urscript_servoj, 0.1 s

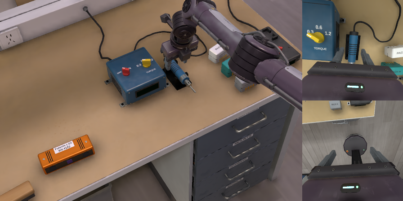R joints 162 5 -123 107 -39 61 -161, 375 28 326, 0 0 -100, 0 -100 0, 110. L joints 96 18 -127 35 -58 26 -63, 724 300 74, 24 0 -97, 0 -100 0, 54. Torso joints 680. Camera -144 802 1095, 58 -27 -77, -48 -88 -6
servoj([2.8222, 0.0787, -2.1540, 1.8593, -0.6839, 1.0652, -2.8045]) # right
rq_move(0) # right
servoj([1.6793, 0.3183, -2.2179, 0.6078, -1.0178, 0.4581, -1.1064]) # left
rq_move(130) # left
set_torso([0.680])

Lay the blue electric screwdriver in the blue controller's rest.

servoj([2.8229, 0.0788, -2.1530, 1.8598, -0.6841, 1.0653, -2.8038]) # right
servoj([1.7852, 0.3808, -2.1806, 0.7437, -1.0950, 0.4199, -1.0968]) # left
